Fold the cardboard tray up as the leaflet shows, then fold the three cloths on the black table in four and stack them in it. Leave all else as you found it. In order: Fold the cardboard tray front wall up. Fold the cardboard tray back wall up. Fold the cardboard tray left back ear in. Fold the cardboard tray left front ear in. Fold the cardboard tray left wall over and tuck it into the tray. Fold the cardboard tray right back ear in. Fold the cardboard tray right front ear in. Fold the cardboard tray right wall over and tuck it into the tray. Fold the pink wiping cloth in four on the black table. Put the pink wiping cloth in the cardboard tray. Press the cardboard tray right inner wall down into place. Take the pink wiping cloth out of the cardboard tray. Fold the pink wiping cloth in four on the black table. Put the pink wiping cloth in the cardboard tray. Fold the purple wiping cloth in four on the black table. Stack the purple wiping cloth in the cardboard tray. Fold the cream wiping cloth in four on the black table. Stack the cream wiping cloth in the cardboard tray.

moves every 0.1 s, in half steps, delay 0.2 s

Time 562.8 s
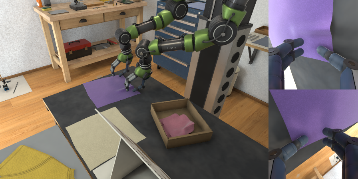C535 R472650503458589485417455468028t500481643i512527647m488526647e554563537 L494650464449585486581553525025t500516642i512473647m488473647e584562444

R545528531 L546534522
R545528531 L546534522
R543528531 L543532521
R543530531 L543532521
R540528530 L542532517
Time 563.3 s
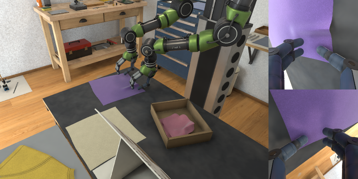C535 R480650508458589485416455468029t500480643i512527647m488526647e562562540 L501650470449585486581553525025t500515641i512473647m488473647e589563443

R531528523 L534532511
R522528515
hold
hold
hold
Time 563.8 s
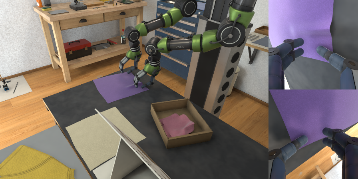C535 R484650512458589485416455468029t500480643i512527647m488526647e568560541 L506650473449585487581553525025t500515641i512473647m488473647e592563442

R509520507 L509520495496502495500
R506510506499498496500 L506510494
R506506506 L504504492495502493500
R507506508 L506504494
R510510511 L511510496
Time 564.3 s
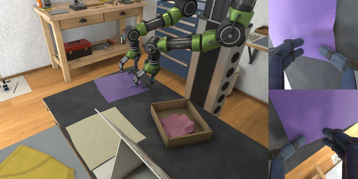C535 R484648512459590484416456468036t500474644i512527647m488526647e568560541 L506649473450586486582552523032t500522643i512473647m488473647e592563442

R514514514 L519514500
R518518521t500475500 L527518505t500529501
R521518524t500478500 L534520507t500527501
R521518524500500500500t500480501 L532520508t500525501
R518518521t500490501 L527520505t500511502i500501500
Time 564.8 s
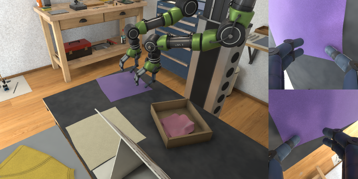C535 R485647514460590484416457468045t500464646i512527647m488526647e569560541 L507647473452586486583550523043t500533646i512473647m488473647e593563442

R514512514501498497500t500502500 L520514501499498496500t500499501
R508504510t500505500i500499500m500499500 L512506498500498494500t500498499i500503499m500504499
R501494504503498497500t500505500 L503494497502496493500t500492498i500509498m500510498
R498486501503496497500t500502499i500497499m500497499 L499486496502496493500t500499500i500501500m500501500
R497486497504496492500t500510497i500491498m500491497 L495486498503494490500t500495500i500501500m500501500
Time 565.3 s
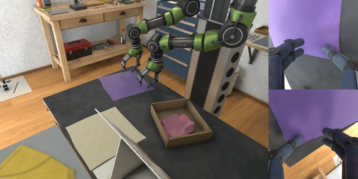C535 R488648517462591484415459467040t500469646i512527647m488526647e572559540 L511648474454588486585548524036t500528645i512475646m488475647e595564441

R497492497503494490500t500504500i500498500m500499500 L494492496504494488500t500501501i500497501m500497501
R492498494505494490500t500505499i500497499m500497499 L491498493504492486500m500498500
R487500492505494490500t500499501i500502501m500503501 L488502489505490483500t500501500i500499500m500499500
R483502489506496487500i500502501 L483502489505490483500
R479502488506496487500i500502501m500501501 L480502486505490483500t500499500
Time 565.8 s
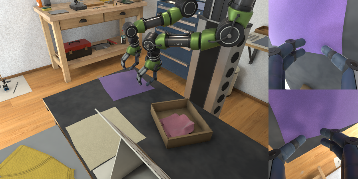C535 R487646517468594486414465463028t500476645i512521646m488522646e569560540 L510645473462592486587540529032t500525645i512476646m488476647e592563442

R478504487506494487500t500503500i500498500m500498500 L477502483503490484500t500496499i500503499m500503499
R473502484507494489500t500501500i500499500m500499500 L476502479503490484500t500498500i500502500m500501500
R470502481507494489500t500504499i500496499m500497499 L473504478505488483500t500495498i500504499m500505499
R467502480506496487500t500499500i500499500m500501500 L470504477505490485500t500500501i500501501m500501501
R465504479504494488500t500500501m500500501 L465506474505490485500t500496500i500502500m500503500
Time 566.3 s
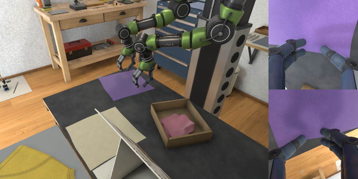C535 R482646514477597489413475458028t500477645i512522647m488522646e559562538 L505646470475596486589528537028t500523645i512478646m488478646e583562445

R462506477504494488500t500498501m500501501 L465506472504490486500t500501501i500500501m500499501
R460506476504494488500t500503499i500498499m500497499 L462508471505490483500
R460506476505496490500t500501500i500500501m500499500 L462508471503490484500m500499500
R472504482504496492500i500501500 L473504478502492489500
hold
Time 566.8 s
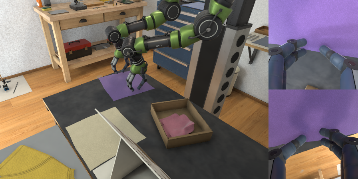C535 R473647509486599492413484454025t500478645i512520646m488521646e545564533 L498648464488599489588516544025t500521645i512479647m488479647e570558446

R499500498
hold
L504500501
hold
Ri500499500
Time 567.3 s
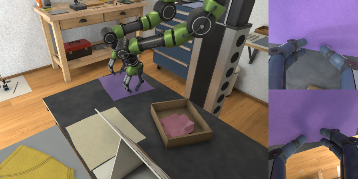C535 R471648507489599493413487452027t500478645i512521646m488521647e539563531 L495648462492599489587513547026t500522645i512479647m488479647e562555445

hold
hold
R504502501503502497500t500502499i500499500m500498499 L503500501504502499500t500498500i500502500m500502500
R507504502504502494500t500508498i500495499m500493498 L503502503505502496500t500493497i500506498m500506498
R507506502506502492500t500501500i500499500m500499500 L501504504506502494500t500499500i500501500m500501500
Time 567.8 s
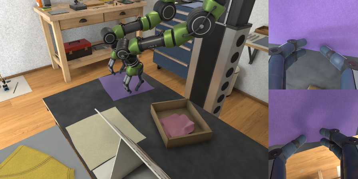C535 R470648507489599493413487452026t500478645i512521646m488521647e539563531 L495648462492599489587513547026t500522645i512479647m488479647e562555446

R506508500506502492500t500506499i500495499m500495499 L499506504507500491500t500494499i500505499m500505499
R504508501506502492500t500500501i500498501m500499501 L499506504507500491500t500500502i500501501m500501501
R504508501506502492500t500504499i500497499m500497499 L501506504508502493500t500501500i500501500m500500501
Rt500511496i500491497m500491497 Lt500493497i500506498m500506498
Rt500501500i500498500m500498500 L503500501t500499500i500502500m500502500
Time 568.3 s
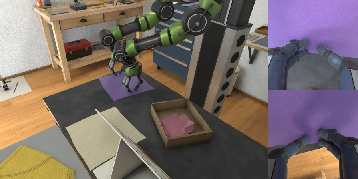C535 R471650508495600497412494453016t500483645i512517646m488516646e535563530 L495649463497600494588505547016t500517645i512484646m488484646e557552446

Rt500507497i500494498m500494498 Lt500494499i500504499m500505499
Rt500498501i500502501m500502501 Lt500489496i500508497m500509497
Rt500495503i500503502m500503502 Lt500503501i500498501m500499501
R502500499t500492503i500506502m500506502 Li500495502m500495502
R502502499 L502502499
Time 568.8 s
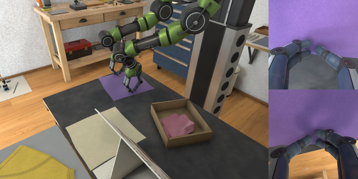C535 R472650508497600498411496454005t500489643i512512645m488511645e534563529 L495650463498600496589504546001t500508642i512490644m488491644e555551446

R502504499t500496500i500504500m500504500 L502506499t500506502i500495501m500494501
R502506499t500498500 L504508499
R502506499t500497500i500503500m500503500 L504508499t500504501i500497500m500496500
R504508499 L504510499t500503500m500498500
Rt500497501 Lt500504501i500498500
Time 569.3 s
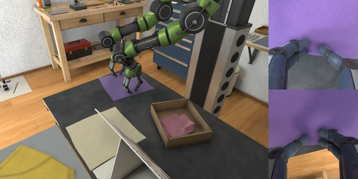C535 R472651508497600498411496454019t500482645i512518646m488518646e533563529 L495651463498600496589504546018t500518645i512483647m488482647e555551446

L504506499
R502506499t500501501i500496500m500497500 Lt500499501i500504500m500504500
Rt500502501m500496500 Lt500498501m500505500
Ri500496500 Lt500497501m500505500
R502506499t500503501i500495500m500496500 Lt500497501i500504500m500505500
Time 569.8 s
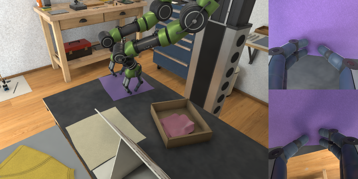C535 R472651508497600499411497454019t500482645i512518646m488518646e533563529 L495651463498600496589503546017t500517645i512483646m488483647e554550446

R502504499m500496500 L501506497t500497501i500504500m500505500
Rt500503500i500495500m500496500 Lt500496500i500504500m500505500
Rt500504500i500495500m500496500 Lt500496500i500504500m500505500
Rt500504500i500495500m500496500 Lt500495500i500504500m500506500
Rt500504500i500495500m500496500 Li500504500m500505500
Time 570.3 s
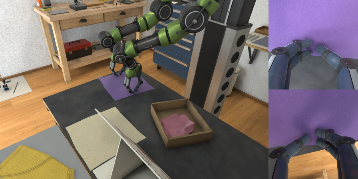C535 R472651508497600499411497454010t500485645i512512646m488512646e533563529 L495651464498600497589503546007t500514645i512489646m488490647e554551446

R502506499t500504500i500495500m500496500 Lt500496500i500505500m500505500
Ri500495500m500496500 L504504499t500496500i500505500m500505500
Rt500504500i500495500m500496500 Lt500495500i500505500m500506500
Ri500495500m500495500 L504506499t500495500i500505500
Rt500504500i500495500m500495500 Lt500499500i500506500m500504499
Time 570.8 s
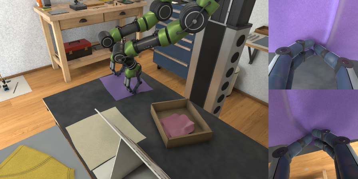C535 R472651508497600498411496454000t500489645i512505647m488507646e533563529 L495651463498600496589503546000t500510646i512494647m488496647e554551446

Rt500499500m500494500 Lt500496498i500503499m500505498
R505506502t500502499i500498499m500498499 Lt500492496i500506497m500507496
Rt500506498i500495498m500496498 Lt500489495i500507496m500509496
Rt500509497i500493497m500494497 Lt500489496
Rt500509497i500493497 L504504499
hold
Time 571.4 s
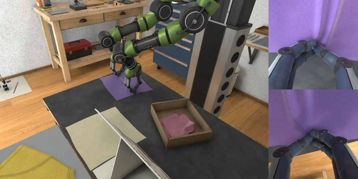C535 R471651508496600498411496454000t500490645i512502647m488504647e533563529 L495651463498600496589504546000t500509646i512497646m488498647e554551446

R504506501t500507497 L504506499
hold
hold
hold
R504508501
